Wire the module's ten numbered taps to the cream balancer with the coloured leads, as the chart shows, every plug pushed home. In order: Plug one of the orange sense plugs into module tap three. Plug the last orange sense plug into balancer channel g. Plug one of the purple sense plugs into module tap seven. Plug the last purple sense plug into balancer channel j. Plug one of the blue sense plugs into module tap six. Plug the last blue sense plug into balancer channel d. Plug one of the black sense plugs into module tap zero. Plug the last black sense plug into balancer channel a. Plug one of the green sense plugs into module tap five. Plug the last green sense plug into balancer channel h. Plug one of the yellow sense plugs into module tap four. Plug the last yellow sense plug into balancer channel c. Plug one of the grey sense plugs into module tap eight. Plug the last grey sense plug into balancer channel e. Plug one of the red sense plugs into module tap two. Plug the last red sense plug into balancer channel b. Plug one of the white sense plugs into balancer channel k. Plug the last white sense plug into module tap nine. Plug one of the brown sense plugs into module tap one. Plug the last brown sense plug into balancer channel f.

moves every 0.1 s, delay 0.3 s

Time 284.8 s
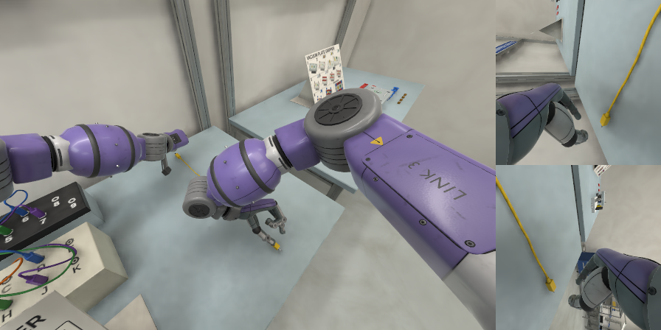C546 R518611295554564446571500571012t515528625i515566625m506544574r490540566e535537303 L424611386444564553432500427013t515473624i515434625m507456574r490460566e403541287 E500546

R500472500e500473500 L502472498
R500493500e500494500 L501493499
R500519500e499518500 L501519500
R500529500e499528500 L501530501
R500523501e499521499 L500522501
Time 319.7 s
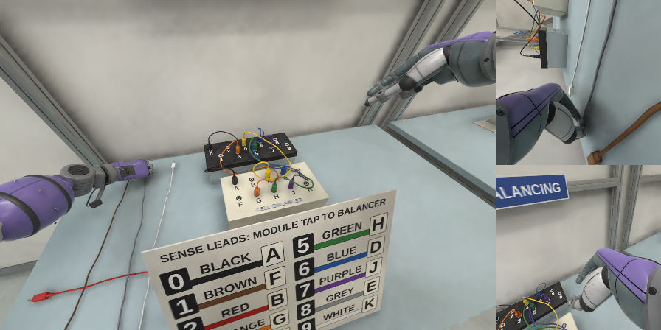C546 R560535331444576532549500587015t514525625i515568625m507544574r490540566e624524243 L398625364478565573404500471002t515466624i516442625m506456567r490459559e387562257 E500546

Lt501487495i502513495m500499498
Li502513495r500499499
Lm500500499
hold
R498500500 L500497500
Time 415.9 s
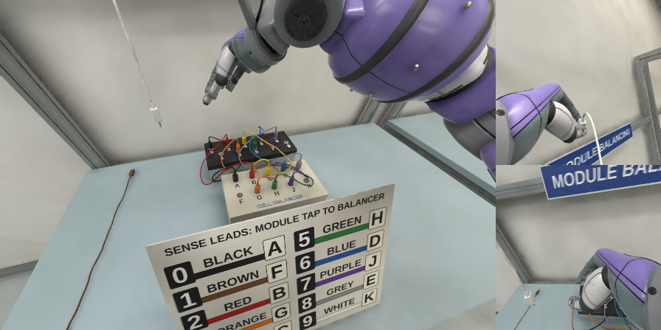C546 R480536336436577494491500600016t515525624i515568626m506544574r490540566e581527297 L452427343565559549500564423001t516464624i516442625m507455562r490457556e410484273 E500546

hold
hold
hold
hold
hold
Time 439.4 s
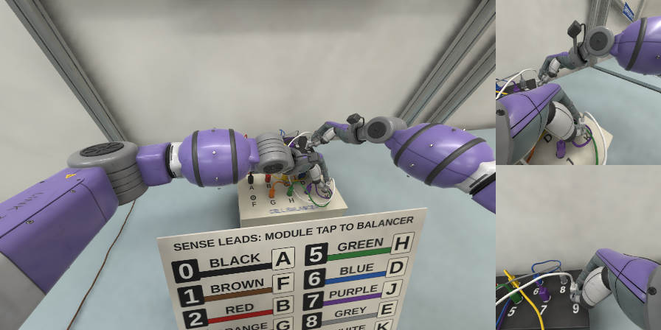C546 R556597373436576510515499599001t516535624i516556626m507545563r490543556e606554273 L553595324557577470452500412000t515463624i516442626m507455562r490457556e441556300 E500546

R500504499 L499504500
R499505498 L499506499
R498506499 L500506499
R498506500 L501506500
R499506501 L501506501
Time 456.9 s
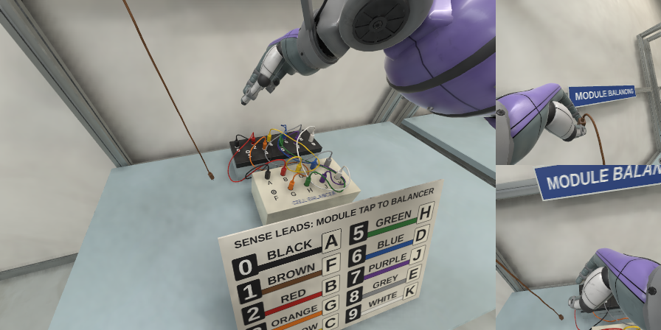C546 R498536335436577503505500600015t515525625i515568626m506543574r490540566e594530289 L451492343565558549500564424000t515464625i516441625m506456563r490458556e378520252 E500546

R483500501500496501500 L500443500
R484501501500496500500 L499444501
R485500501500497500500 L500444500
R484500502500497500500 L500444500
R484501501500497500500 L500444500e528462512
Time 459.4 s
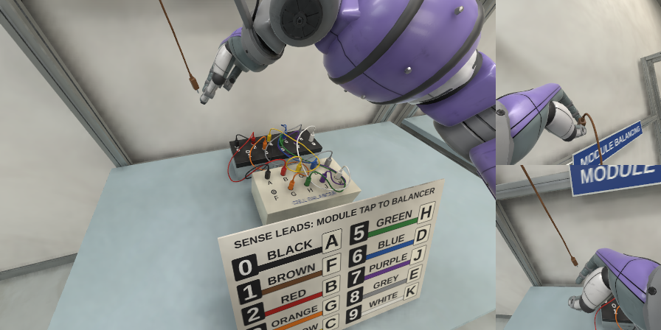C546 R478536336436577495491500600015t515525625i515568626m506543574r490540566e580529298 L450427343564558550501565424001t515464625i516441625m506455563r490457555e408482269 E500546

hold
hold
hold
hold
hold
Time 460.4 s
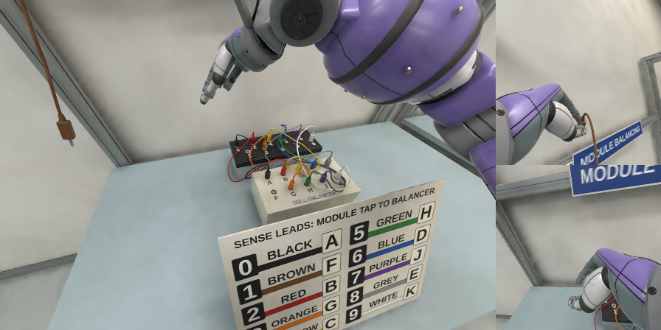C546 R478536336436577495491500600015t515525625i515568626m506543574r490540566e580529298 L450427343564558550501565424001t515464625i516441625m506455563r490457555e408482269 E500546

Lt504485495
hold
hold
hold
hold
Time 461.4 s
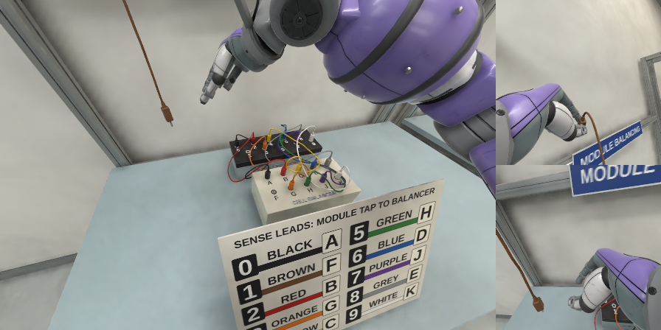C546 R478536336436577495491500600015t515525625i515568626m506543574r490540566e580529298 L450427343564558550501565424001t516464625i516441625m506455563r490457555e408482269 E500546

Lt501485494
hold
hold
hold
hold
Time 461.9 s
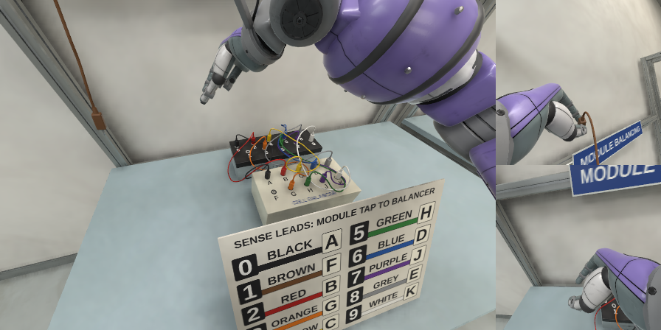C546 R478536336436577495491500600015t515525625i515568626m506543574r490540566e580529298 L450427343564558550501565424001t516463624i516441625m506455563r490457555e408482269 E500546

hold
hold
hold
hold
hold
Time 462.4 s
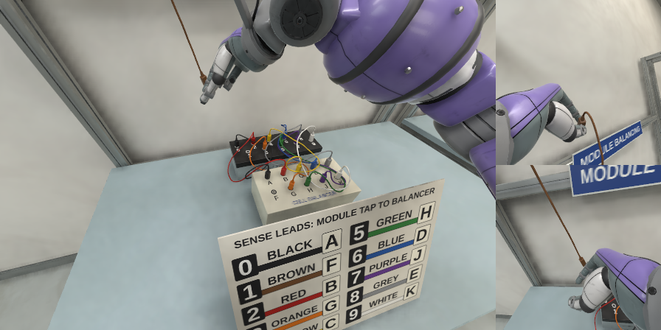C546 R478536336436577495491500600015t515525625i515568626m506543574r490540566e580529298 L450427343564558550501565424001t516463624i516441625m506455563r490457555e408482269 E500546

hold
hold
hold
hold
hold
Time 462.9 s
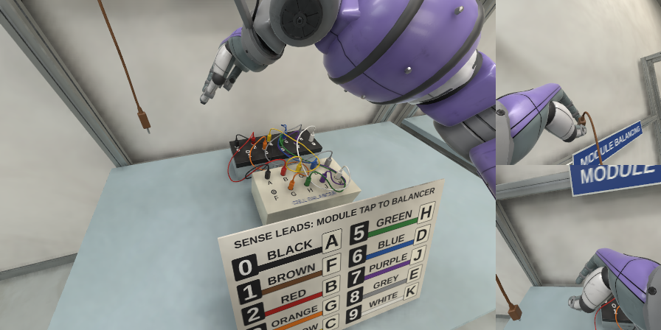C546 R478536336436577495491500600015t515525625i515568626m506543574r490540566e580529298 L450427343564558550501565424001t516463624i516441625m506455563r490457555e408482269 E500546

hold
hold
hold
hold
hold
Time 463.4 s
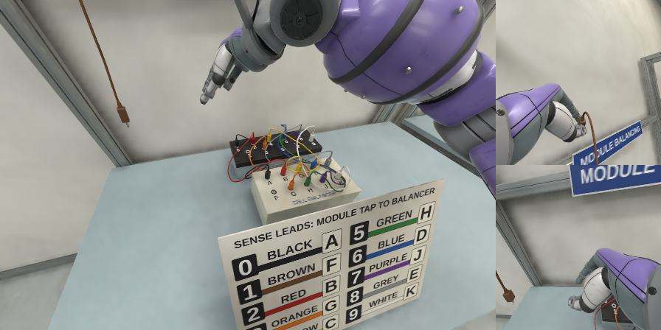C546 R478536336436577495491500600015t515525625i515568626m506543574r490540566e580529298 L450427343564558550501565424001t516463624i516441625m506455563r490457555e408482269 E500546

hold
hold
hold
hold
hold
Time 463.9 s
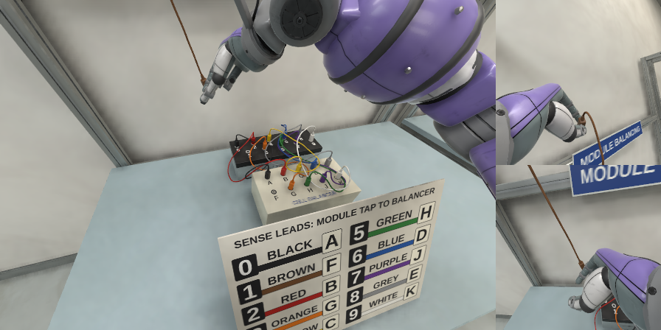C546 R478536336436577495491500600015t515525625i515568626m506543574r490540566e580529298 L450427343564558550501565424001t516463624i516441625m506455563r490457555e408482269 E500546

Lt501486495
hold
hold
hold
hold
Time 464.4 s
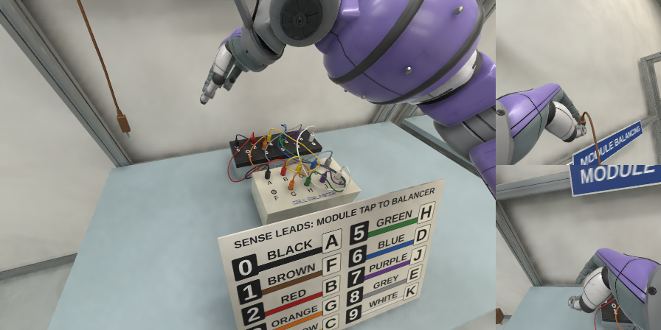C546 R478536336436577495491500600015t515525625i515568626m506543574r490540566e580529298 L450427343564558550501565424001t515463624i516441625m506455563r490457555e408482269 E500546

hold
hold
hold
hold
hold
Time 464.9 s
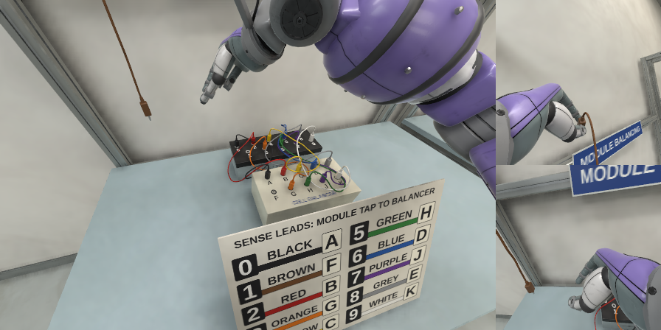C546 R478536336436577495491500600015t515525625i515568626m506543574r490540566e580529298 L450427343564558550501565424001t515463624i516441625m506455563r490457555e408482269 E500546

hold
hold
hold
hold
hold
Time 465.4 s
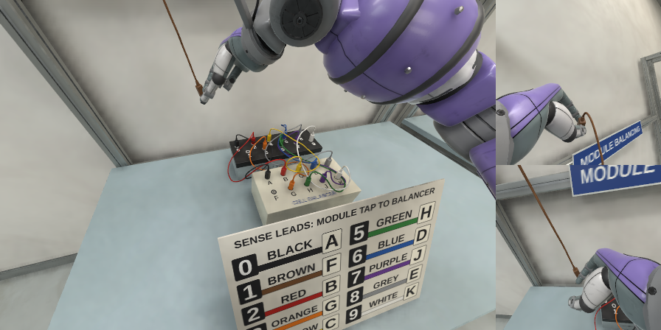C546 R478536336436577495491500600015t515525625i515568626m506543574r490540566e580529298 L450427343564558550501565424001t515463624i516441625m506455563r490457555e408482269 E500546

hold
hold
hold
hold
hold
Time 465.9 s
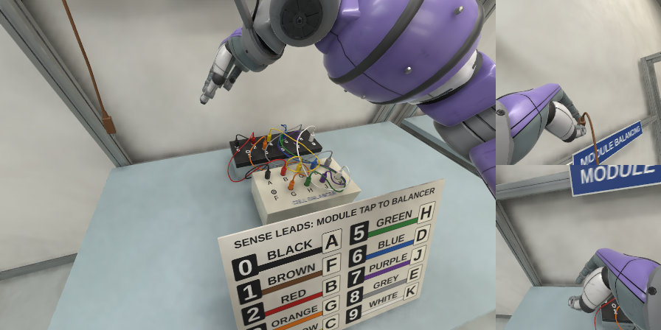C546 R478536336436577495491500600015t515525625i515568626m506543574r490540566e580529298 L450427343564558550501565424001t515463624i516441625m506455563r490457555e408482269 E500546

hold
hold
hold
hold
hold
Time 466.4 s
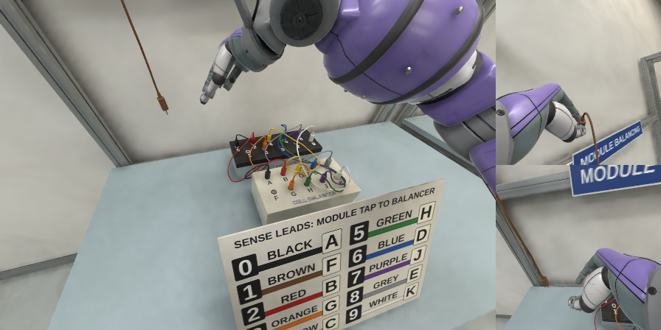C546 R478536336436577495491500600015t515525625i515568626m506543574r490540566e580529298 L450427343564558550501565424001t515463624i516441625m506455563r490457555e408482269 E500546

hold
hold
hold
hold
hold
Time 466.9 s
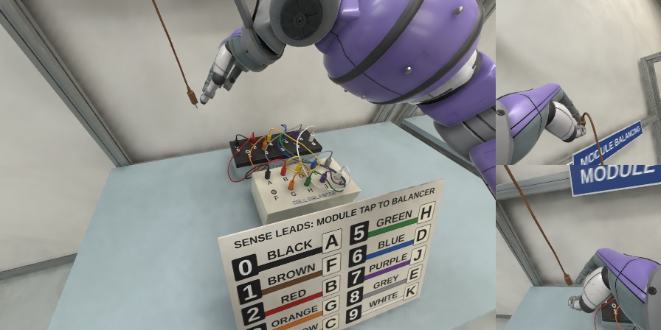C546 R478536336436577495491500600015t515525625i515568626m506543574r490540566e580529298 L450427343564558550501565424001t515463624i516441625m506455563r490457555e408482269 E500546

hold
hold
hold
hold
hold
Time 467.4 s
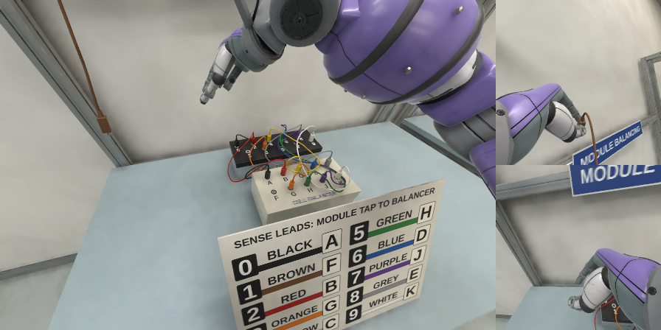C546 R478536336436577495491500600015t515525625i515568626m506543574r490540566e580529298 L450427343564558550501565424001t515463624i516441625m506455563r490457555e408482269 E500546

Lt503486496
hold
hold
hold
hold
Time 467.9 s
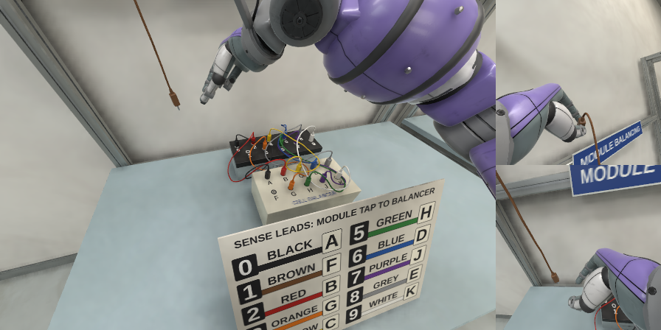C546 R478536336436577495491500600015t515525625i515568626m506543574r490540566e580529298 L450427343564558550501565424001t515464624i516441625m506455563r490457555e408482269 E500546

hold
hold
hold
hold
hold
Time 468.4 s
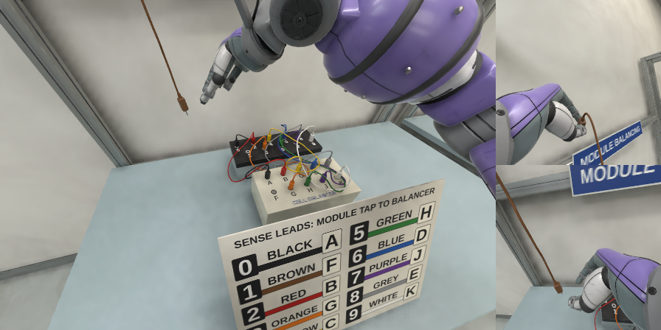C546 R478536336436577495491500600015t515525625i515568626m506543574r490540566e580529298 L450427343564558550501565424001t515464625i516441625m506455563r490457555e408482269 E500546

hold
hold
hold
hold
hold
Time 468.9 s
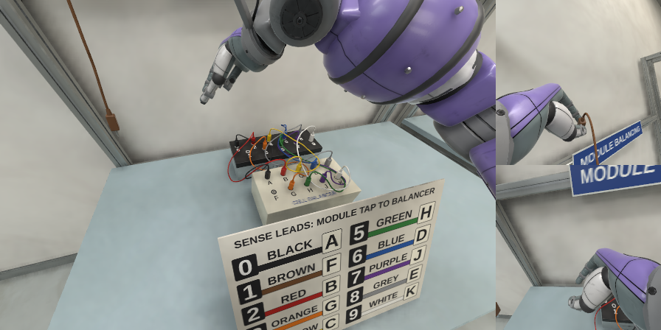C546 R478536336436577495491500600015t515525625i515568626m506543574r490540566e580529298 L450427343564558550501565424001t515464625i516441625m506455563r490457555e408482269 E500546

hold
hold
hold
hold
hold
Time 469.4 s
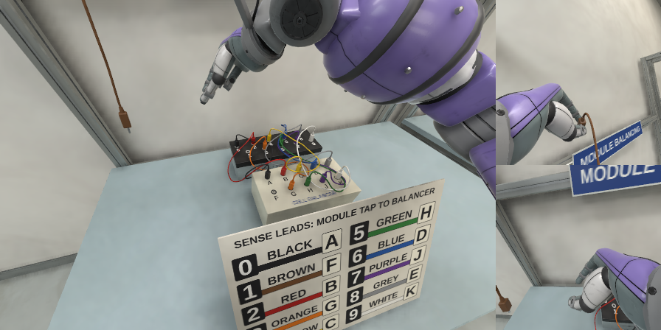C546 R478536336436577495491500600015t515525625i515568626m506543574r490540566e580529298 L450427343564558550501565424001t515464625i516441625m506455563r490457555e408482269 E500546

hold
hold
hold
hold
hold
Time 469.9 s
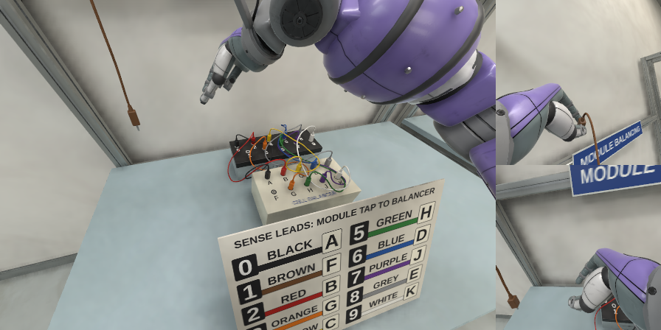C546 R478536336436577495491500600015t515525625i515568626m506543574r490540566e580529298 L450427343564558550501565424001t515464625i516441625m506455563r490457555e408482269 E500546

hold
hold
hold
hold
hold
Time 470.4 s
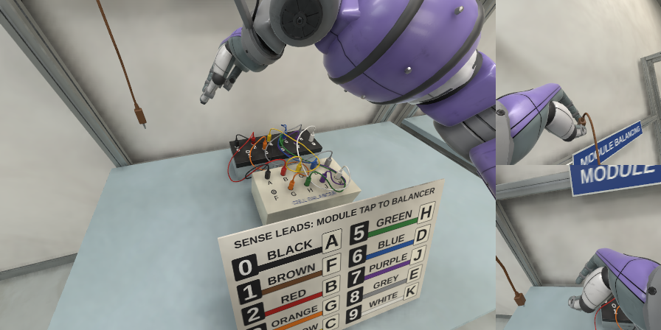C546 R478536336436577495491500600015t515525625i515568626m506543574r490540566e580529298 L450427343564558550501565424001t515464625i516441625m506455563r490457555e408482269 E500546

hold
hold
hold
hold
hold
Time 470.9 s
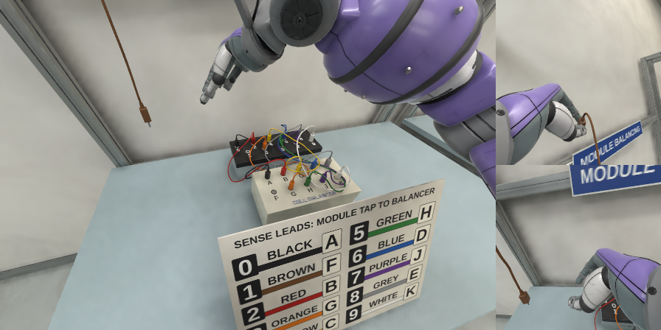C546 R478536336436577495491500600015t515525625i515568626m506543574r490540566e580529298 L450427343564558550501565424001t515464625i516441625m506455563r490457555e408482269 E500546

hold
hold
hold
hold
hold
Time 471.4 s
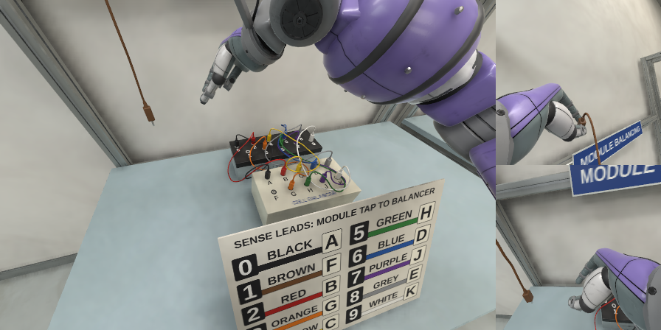C546 R478536336436577495491500600015t515525625i515568626m506543574r490540566e580529298 L450427343564558550501565424001t515464625i516441625m506455563r490457555e408482269 E500546

hold
hold
hold
hold
hold
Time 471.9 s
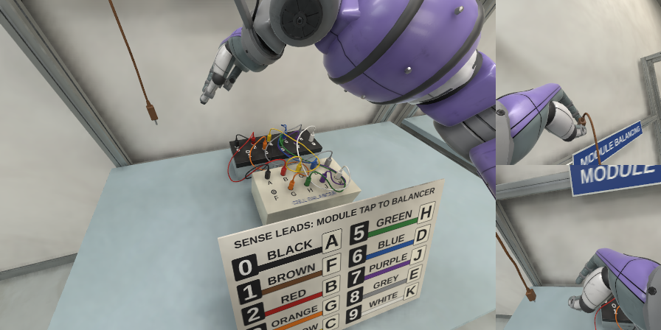C546 R478536336436577495491500600015t515525625i515568626m506543574r490540566e580529298 L450427343564558550501565424001t515464625i516441625m506455563r490457555e408482269 E500546

hold
hold
hold
hold
hold
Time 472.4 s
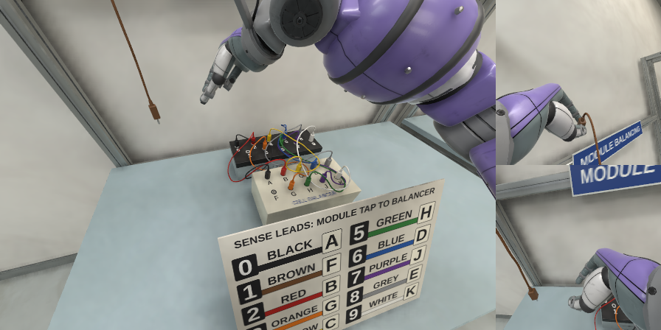C546 R478536336436577495491500600015t515525625i515568626m506543574r490540566e580529298 L450427343564558550501565424001t515464625i516441625m506455563r490457555e408482269 E500546

hold
hold
hold
hold
hold
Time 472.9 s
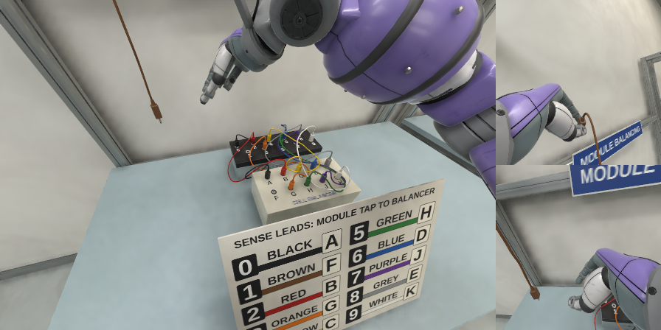C546 R478536336436577495491500600015t515525625i515568626m506543574r490540566e580529298 L450427343564558550501565424001t515464625i516441625m506455563r490457555e408482269 E500546

hold
hold
hold
hold
hold
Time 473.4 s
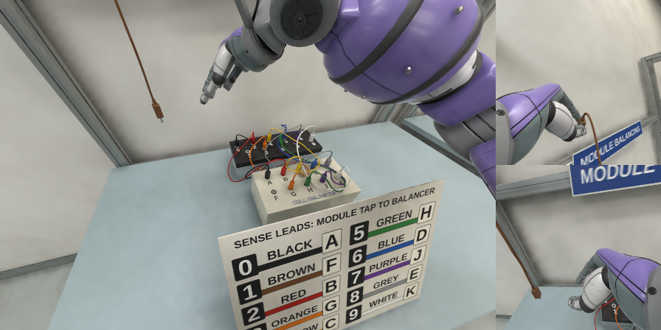C546 R478536336436577495491500600015t515525625i515568626m506543574r490540566e580529298 L450427343564558550501565424001t515464625i516441625m506455563r490457555e408482269 E500546

hold
hold
hold
hold
hold
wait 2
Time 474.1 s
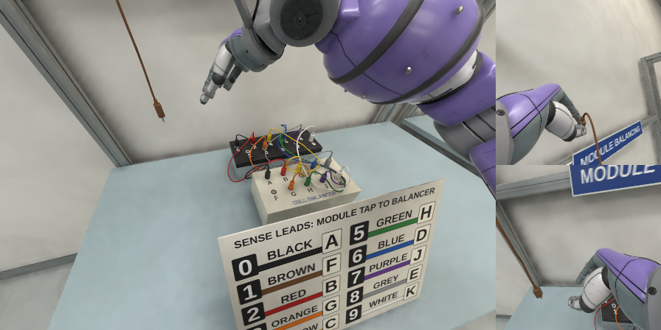C546 R478536336436577495491500600015t515525625i515568626m506543574r490540566e580529298 L450427343564558550501565424001t515464625i516441625m506455563r490457555e408482269 E500546

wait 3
R495501500500496500500
R489503500500492500500
R481506501500487500500
R476508502499483500500
R472508502500481500500
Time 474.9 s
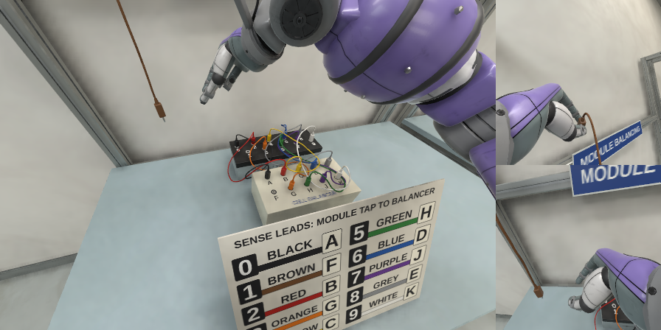C546 R477536336436577492488500599015t515525625i515568626m506543574r490540566e578530298 L450426343564558550501565424001t515464625i516441625m506455563r490457555e408482269 E500546

R472508502500481500500
R478507501500485501500
R485504501500490501500
R493501501
R498501500500498500500
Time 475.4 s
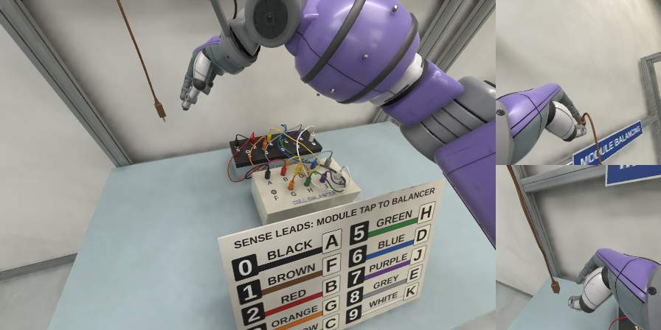C546 R466539336441577475461500592015t515525625i515568626m506543574r490540566e570532301 L450427343564558550501565424001t515464625i516441625m506455563r490457555e408482269 E500546

hold
R500500500500500500500
R500500500
hold
hold
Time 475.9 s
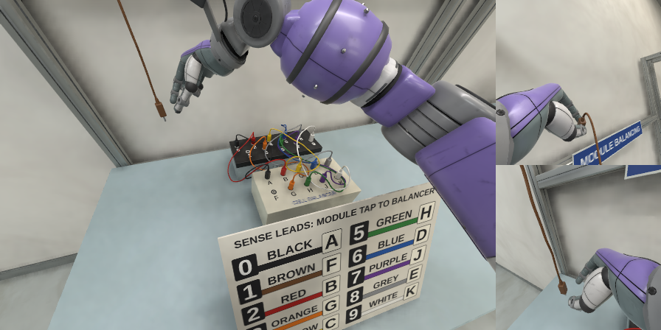C546 R462541336443576469452500588015t515525625i515568626m506543574r490540566e566534302 L450426343564558550501565424001t515464625i516441625m506455563r490457555e408482269 E500546

hold
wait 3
R497501498t500501500i500499500
R492502496
R487502494500500499500
R485502493
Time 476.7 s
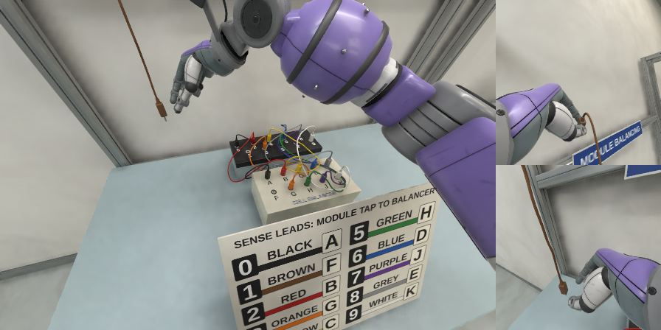C546 R462541336443576469453500588015t515525625i515568626m506543574r490540566e566534302 L450427343564558550501565424001t515464625i516441625m506455563r490457555e408482269 E500546

R488501494
R492500496
hold
hold
Rt500503500i500496500
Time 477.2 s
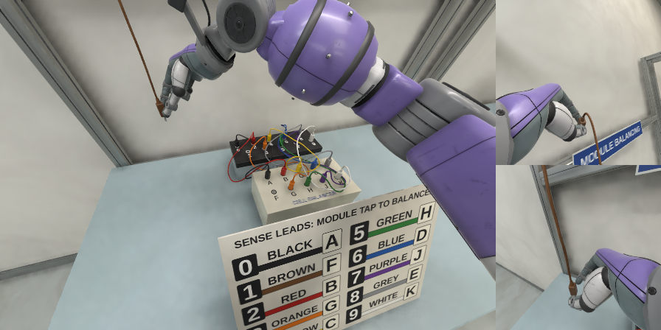C546 R456542333444577469453501588014t515526625i515567626m506543574r490540566e562533303 L450427343564558550501565424001t515464625i516441625m506455563r490457555e408482269 E500546

Rt500505500i500493500
Rt500505500
Rt500505500i501493500
Rt500505500i501493500
Rt500505500i501493500
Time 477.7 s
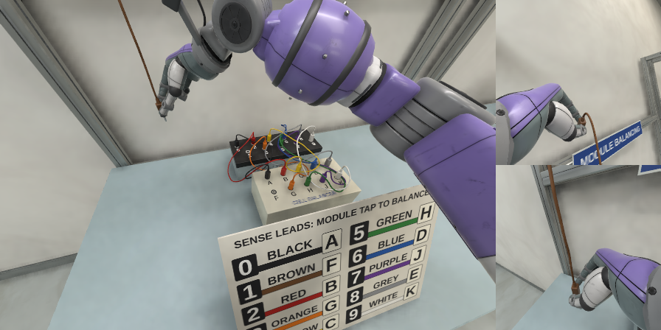C546 R456541333444577469453501588007t515531625i516562626m506543574r490540566e561533303 L450427343564558550501565424001t515464625i516441625m506455563r490457555e408482269 E500546

Rt500502499i500496498
Rt501508497i501491496m500500499r500500498
Rt501514495i502487494m501500497r500500497
Rt501516495i502486495r500500497
Rm500500497r500500497
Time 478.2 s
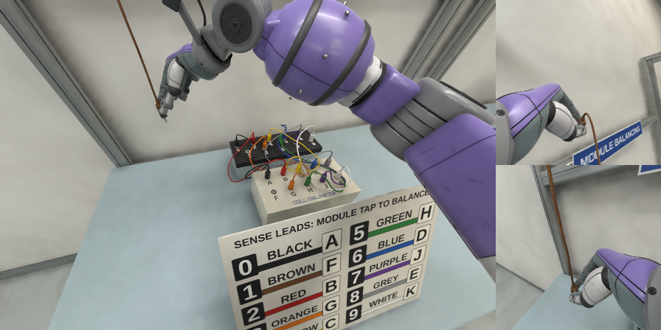C546 R456541333444577469453501588003t515532625i516557626m506543574r490540566e561533303 L450427343564558550501565424001t515464625i516441625m506455563r490457555e408482269 E500546

Rm500500497r500500497
Rm500500497r500500497
hold
Rm500500497r500501497
hold
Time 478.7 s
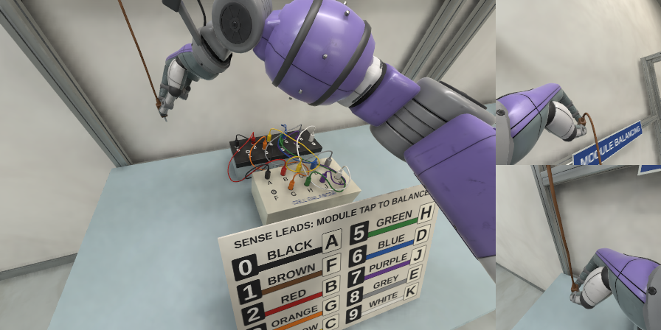C546 R456541333444577469453501588001t515534624i516556626m506544569r490540561e561533303 L450427343564558550501565424001t515464625i516441625m506455563r490457555e408482269 E500546

hold
Rm500500497r500501498
hold
Lt501486495
Rt502515495m500501498r500501499
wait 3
